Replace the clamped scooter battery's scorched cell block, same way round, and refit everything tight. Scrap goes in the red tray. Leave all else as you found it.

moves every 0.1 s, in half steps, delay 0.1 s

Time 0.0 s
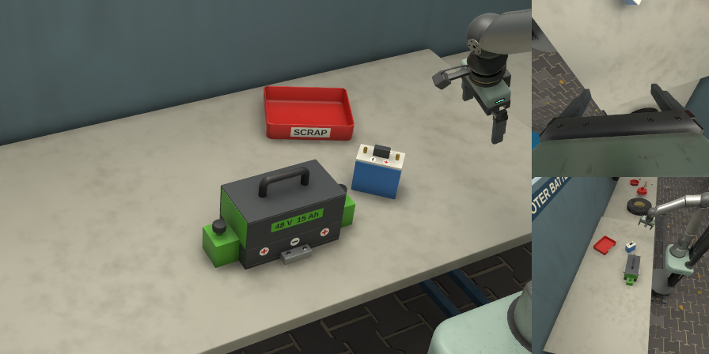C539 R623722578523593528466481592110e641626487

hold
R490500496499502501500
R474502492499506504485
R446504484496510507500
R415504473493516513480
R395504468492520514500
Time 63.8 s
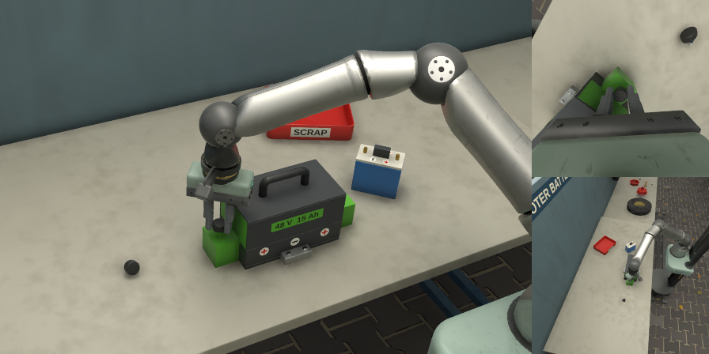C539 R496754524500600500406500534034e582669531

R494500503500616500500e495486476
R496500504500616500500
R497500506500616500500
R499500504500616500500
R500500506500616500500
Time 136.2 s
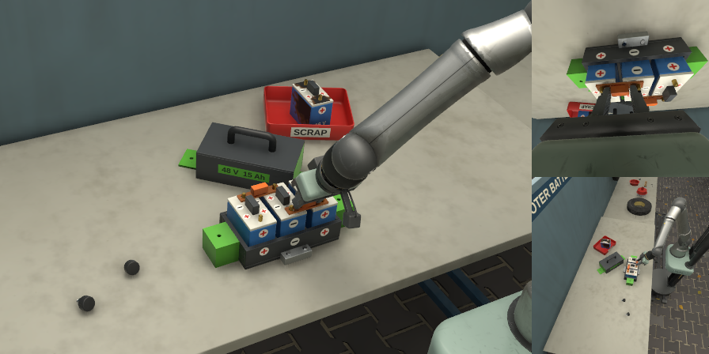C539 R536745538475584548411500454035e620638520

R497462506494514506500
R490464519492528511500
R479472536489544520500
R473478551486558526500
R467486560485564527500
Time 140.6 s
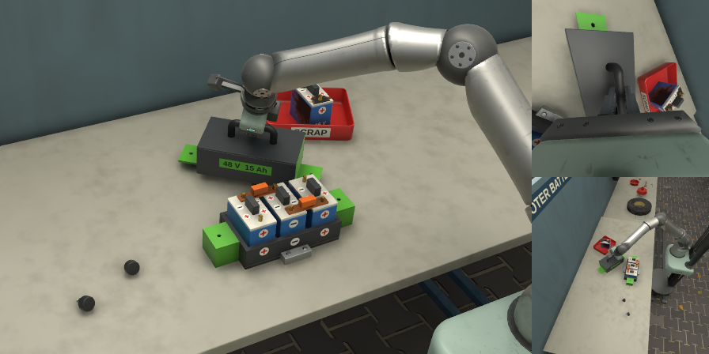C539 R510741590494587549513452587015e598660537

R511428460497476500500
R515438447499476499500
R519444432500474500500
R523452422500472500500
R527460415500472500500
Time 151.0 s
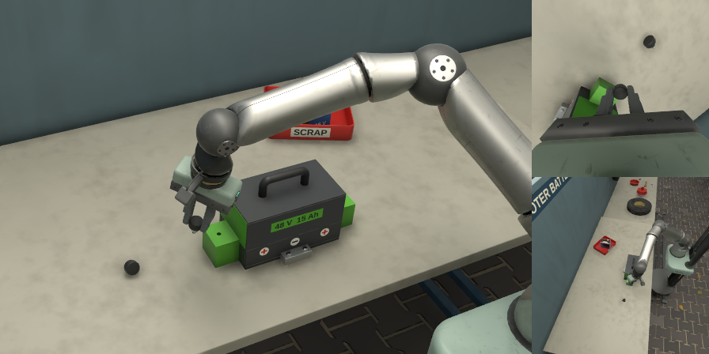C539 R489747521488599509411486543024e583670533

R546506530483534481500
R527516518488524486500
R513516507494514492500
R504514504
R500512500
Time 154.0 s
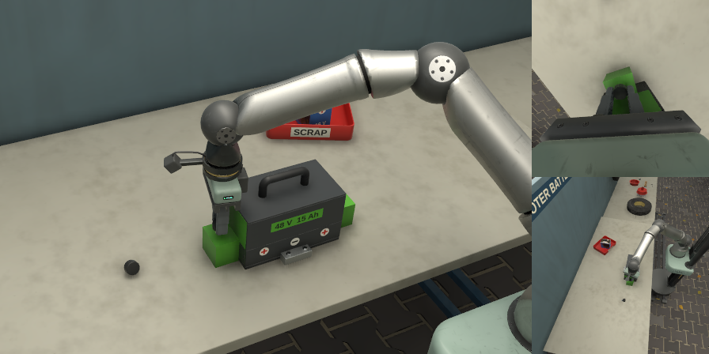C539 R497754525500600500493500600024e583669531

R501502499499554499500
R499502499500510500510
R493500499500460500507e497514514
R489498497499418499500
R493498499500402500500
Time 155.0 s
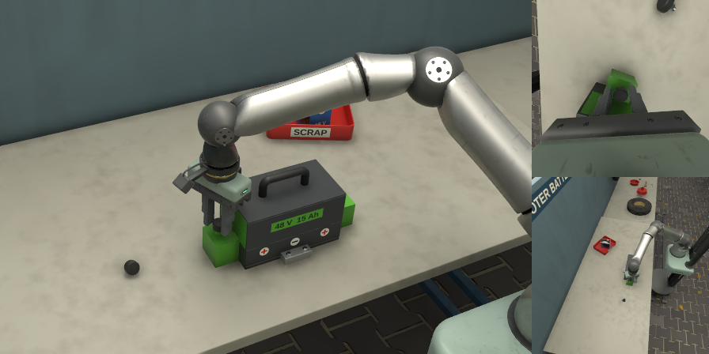C539 R496754524500600500410500544031e583675537

R503500500500442500500
R500500500500490500490
R497500500500548500500e497496494
R496500501500594500500
R496500501500612500494
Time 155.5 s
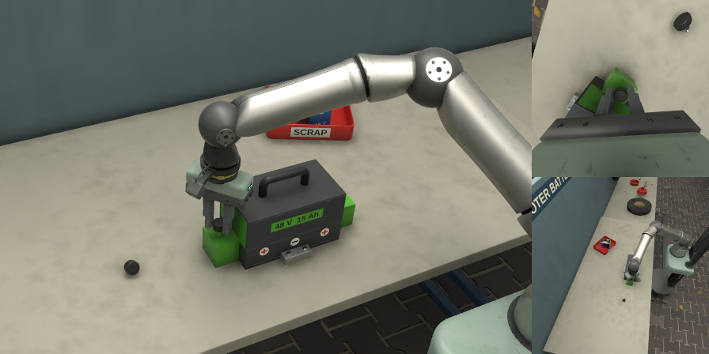C539 R496754524500600500416500554025e583674537

R496500504500616500500
R496500504500616500500e495484479
R499500504500616500500
R500500506500616500500
R500500506500608500500
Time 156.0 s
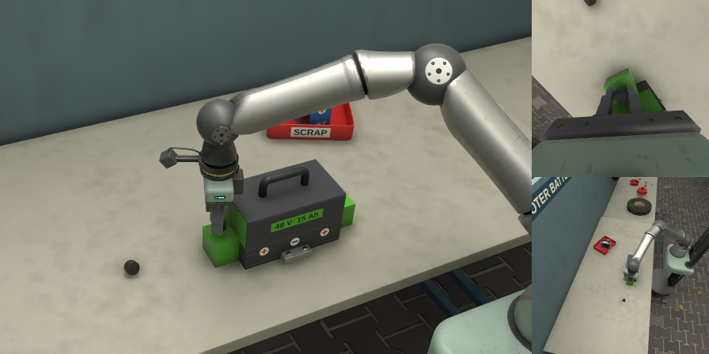C539 R495754525500600500511500599024e581669530

R500500503500568500500
R500500500500516500510
R500500497500454500506e503512514
R499500496500406500500
R500500497500386500500
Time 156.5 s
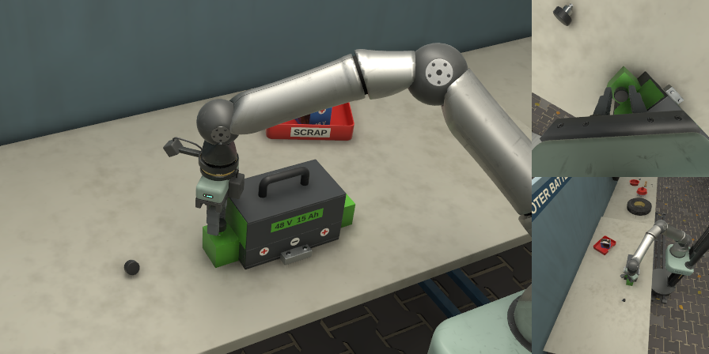C539 R495754525500600500504500600030e581670530

R501500493500384500500e505520527
R503500494500384500500
R504500496500384500500
R506500497500384500500
R506502497500392500500e506522525
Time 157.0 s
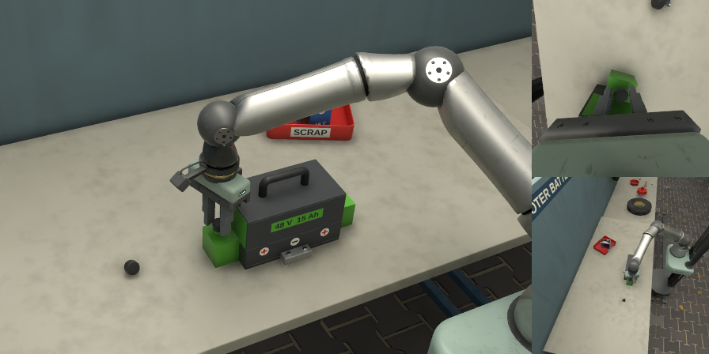C539 R496754524500600500412500547030e583674536

R501500499500432500500
R500500500500486500490
R497500500500546500500
R497500503500594500500
R496500504500614500500e495482479
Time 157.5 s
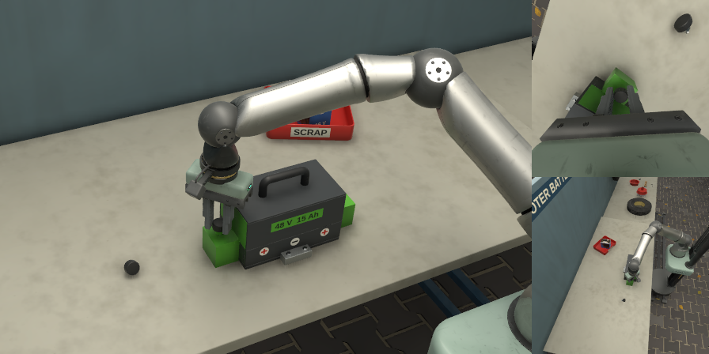C539 R495754524500600500415500553024e583674536

R497500506500618500494
R497500506500618500500
R500500506501616499500
R500500506501616499500e497482477
R503500506500608500500
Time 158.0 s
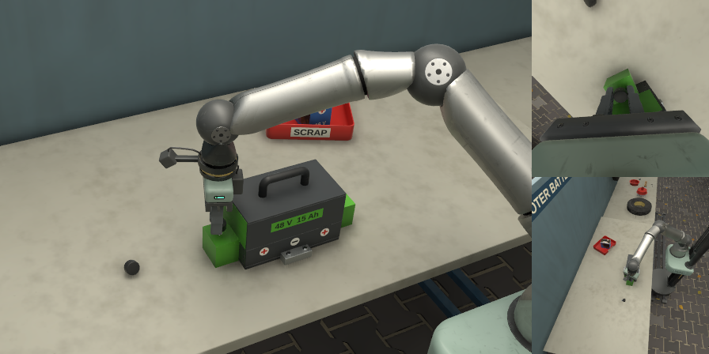C539 R495754525500600500511500599024e581669530

R503500503500568500500
R503500500501516499510
R501500496501454499506
R500500494500404500500
R500500494500386500500e505522530
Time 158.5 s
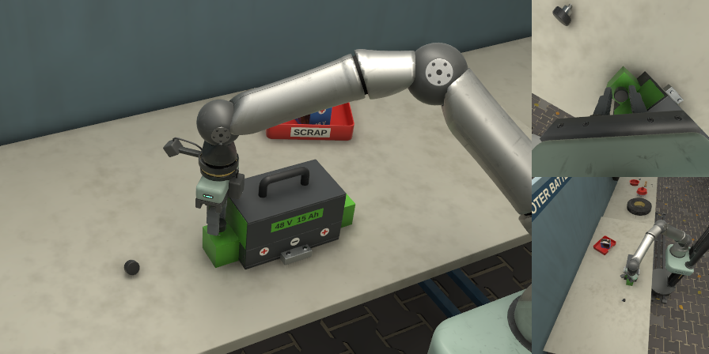C539 R495754525500600500504500600030e581669530

R501500496500384500500
R501502496500384500500
R503500494500384500500
R504500496500384500500e505522524
R506500497500392500500
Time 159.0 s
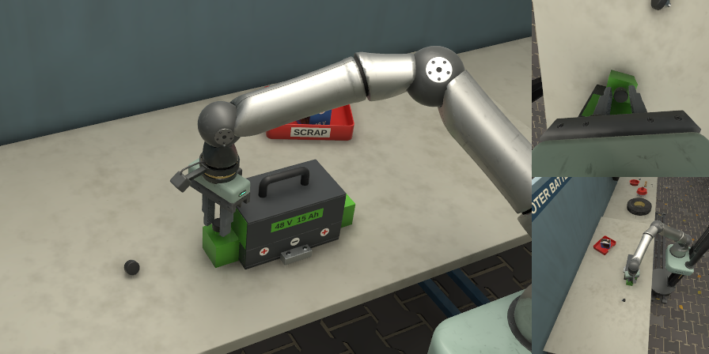C539 R496754524500600500412500547030e583675537

R503500500500434500500
R500500500500486500490
R499500501500546500500
R497500503500594500500e495486485
R496500504500614500500
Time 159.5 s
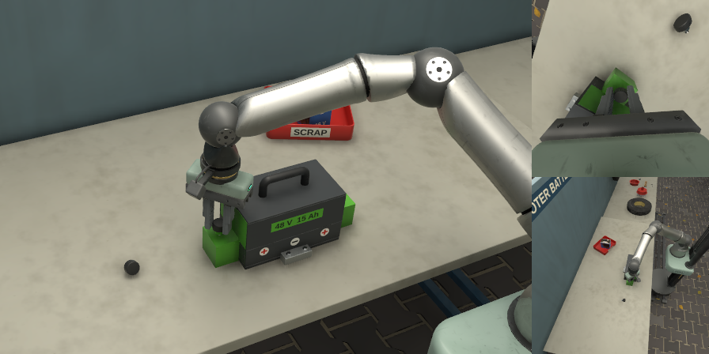C539 R495754524500600500415500553024e583675537

R496500504500618500494
R497500506501618499500
R500500506500618500500e495482476
R502500507500616500500
R503500506500608500500
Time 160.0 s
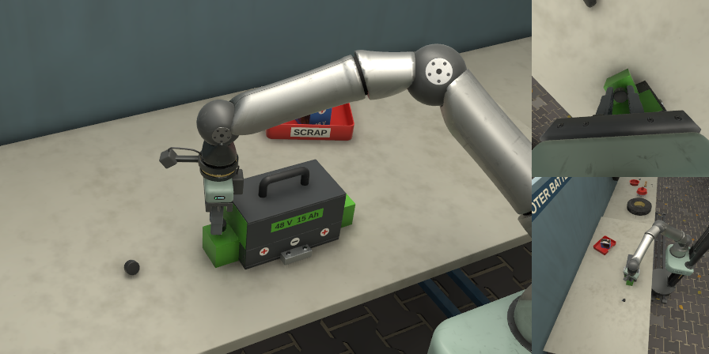C539 R495754525499600500511500599024e581669530

R503498503500568500500
R503496500
R501494499
R501494499499500499500
hold
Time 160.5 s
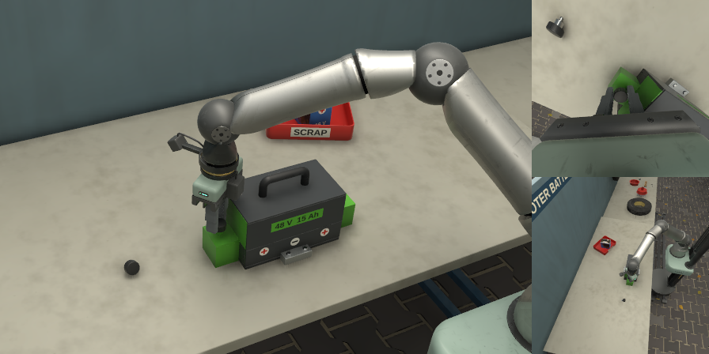C539 R495754526500600500540500592024e581667528

hold
R501498496500450500510e502510516
R501500493500400500506
R501500493500382497500
R501502493501382499500
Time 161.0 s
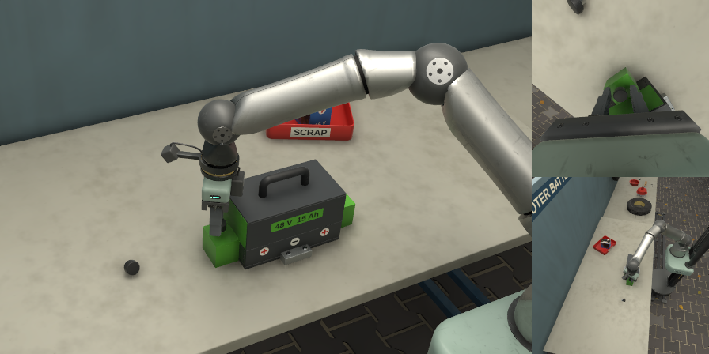C539 R495754525500600500482500598030e582670531

R501502496500384500500e506524528
R504500496500384500500
R503500497500384500500
R506500497500392500500
R503500500500434500500e505516518
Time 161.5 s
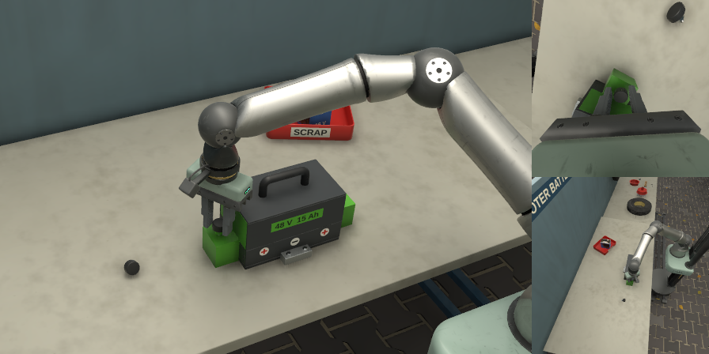C539 R496754524500600500404500529030e583676538

R501500499500484500490
R497500500500546500500
R496500501500594500500
R496500504500614500500
R496500504500616500494e495482479
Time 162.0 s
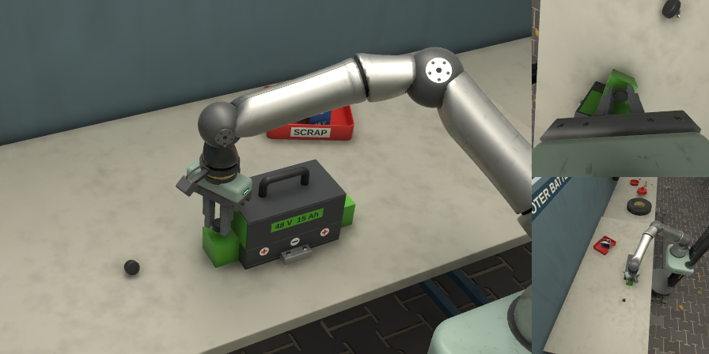C539 R495754524500600500429500571024e582673535

R497500506500616500500
R500500506500616500500
R500500506500616500500
R501500504500608500500e497484480
R503500503500568500500
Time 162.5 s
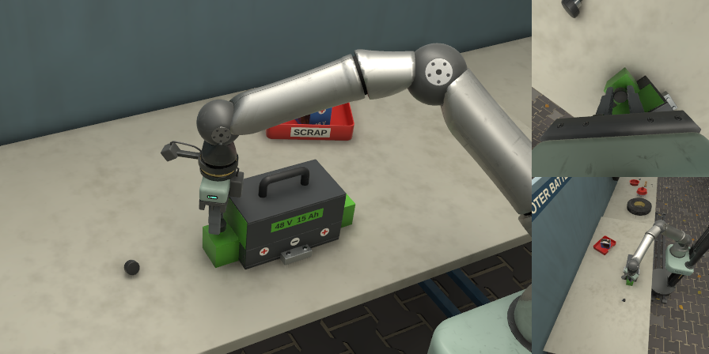C539 R495754526500600500530500595024e581668529

R503500500500516500510
R501500496500454500506
R500500494499404499500
R499500496500386500500
R500500494500384500500e503522525
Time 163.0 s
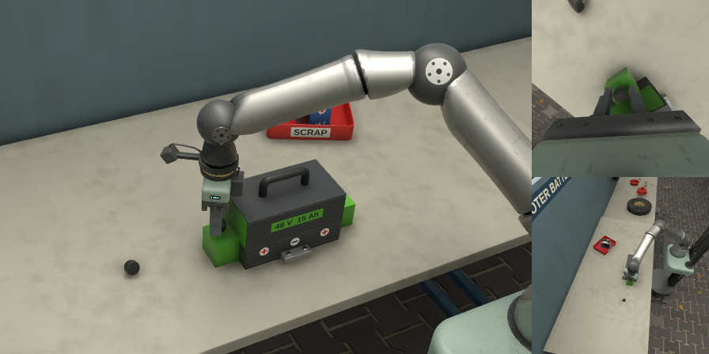C539 R495755525500600500482500598030e582670532

R503500494500384500500
R504502496500384500500
R506500497500384500500e506522525
R506500497500392500500
R503500500500432500500
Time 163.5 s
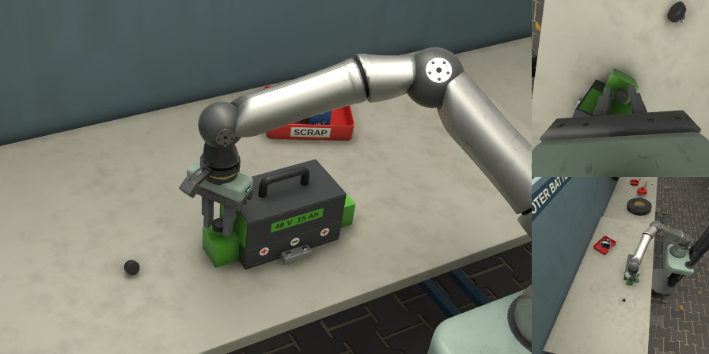C539 R496755524500600500404500529030e583676538

R501500499500484500490
R496500501500548500500
R496500501500596500500e495484482
R496500504500614500500
R496500504500616500494
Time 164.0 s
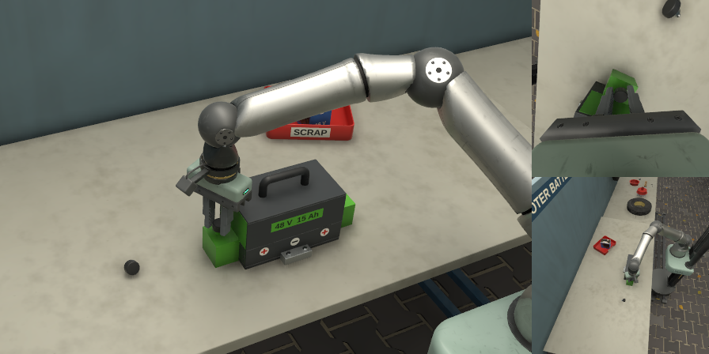C539 R495755524500600499429500571024e582674535

R497500506501616499500e494482477
R500500506501616499500
R500500506500616500500
R501500504500608500500
R503500503501568499500
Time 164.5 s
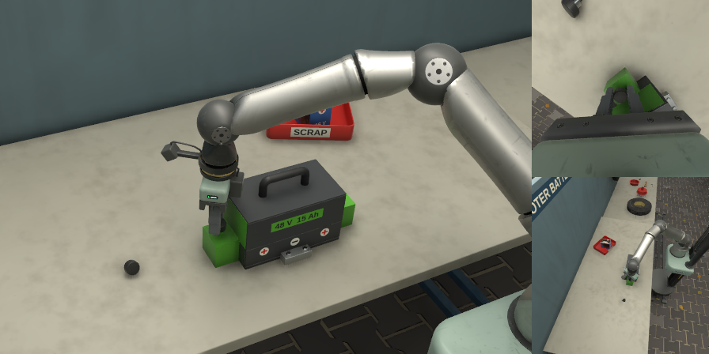C539 R495755526500600500530500595024e581668528

R501500499500514500510e501502501
R500500497500454500506
R500500494501406499500
R500498494501386499500
R503500494500384500500e503522528
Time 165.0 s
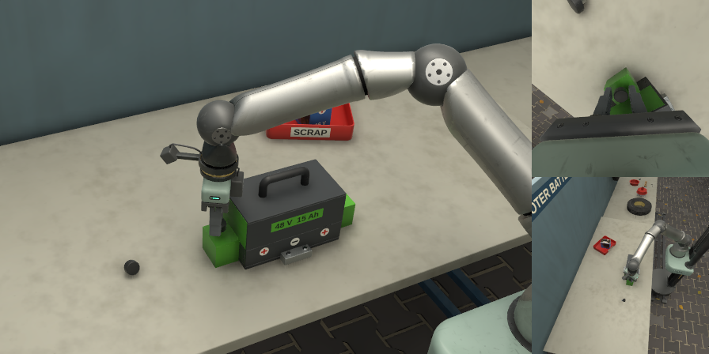C539 R495754525500600500481500598030e582670531

R503500497500384500500
R503500497500384500500
R504500496500384500500
R506502497500392500500e505522524
R503500500500434500500
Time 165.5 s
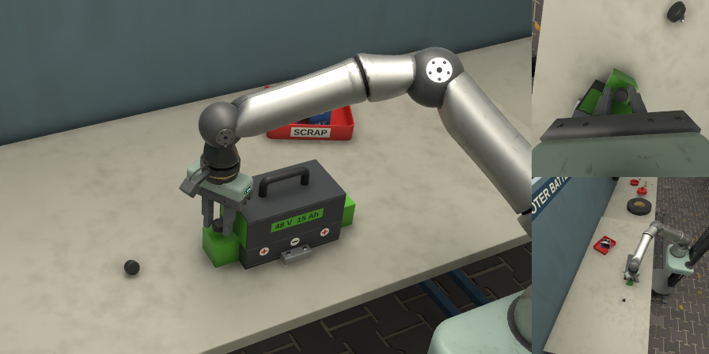C539 R496754524500600500404500529030e583676538

R500500500500484500490
R497500500500546500500
R496500501500594500500
R494500503500612500500e495482479
R496500504500616500494
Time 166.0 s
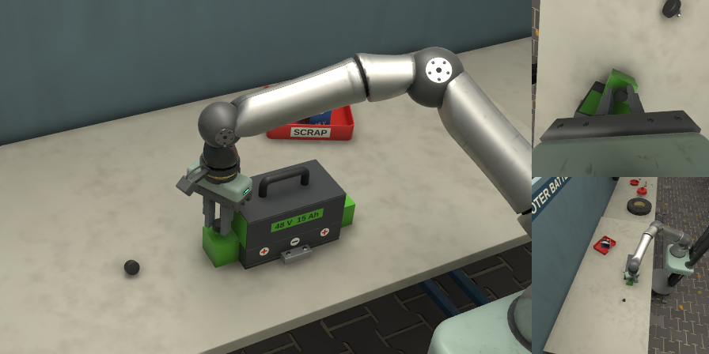C539 R495755524500600500429500571024e582674535

R497500506500618500500
R499500504500618500500e495482479
R500500506500616500500
R501500504500608500500
R500500503500566500500
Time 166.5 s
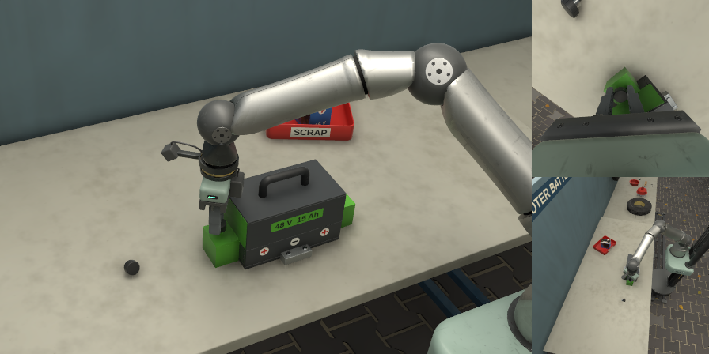C539 R495755526500600500531500595024e581668529

R500500500500522500500
hold
hold
R500500497500450500510
R500500494500400500506e502520524
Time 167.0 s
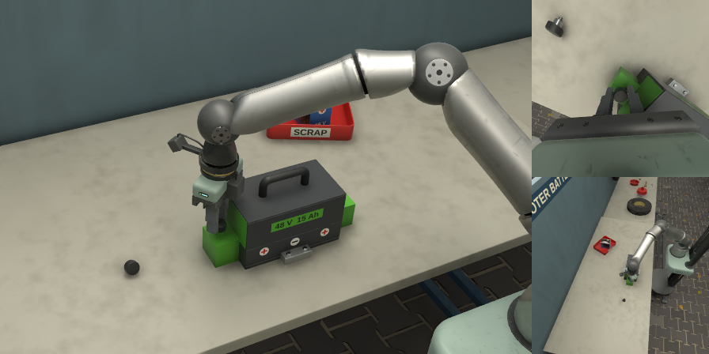C539 R495755526500600500525500597034e581668529

R500500494500384500500
R501500496500384500500
R503500494500384500500e503522525
R504502496501384499500
R504500499500384500500
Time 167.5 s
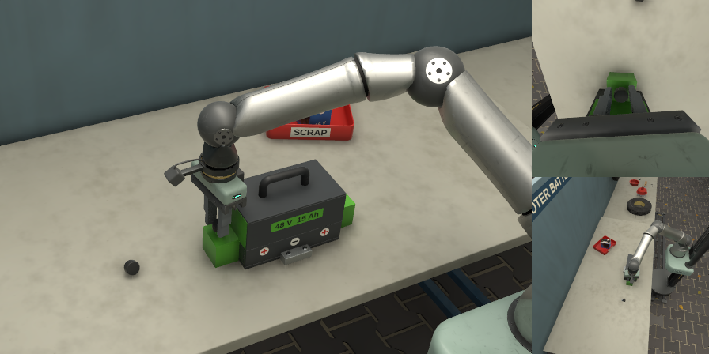C539 R495755524500600500424500565030e582674536

R504500496500392500500e505522524
R503500500500434500500
R500500500500486500490
R499500501500546500500
R496500501500594500500
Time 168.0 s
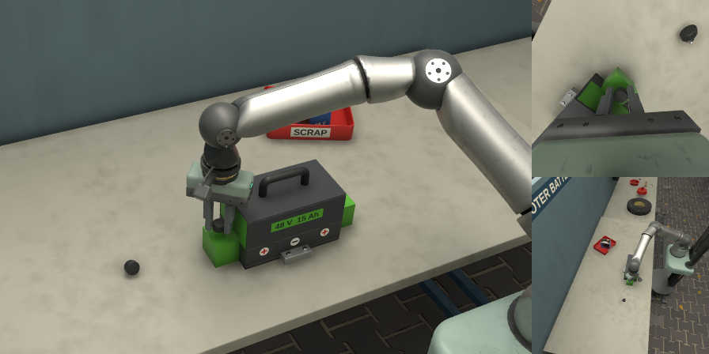C539 R496755524500600500406500534024e583676538

R494500503500614500500
R496500504500616500494e495482479
R497500506500616500500
R499500504500616500500
R500500506501618499500e495482476
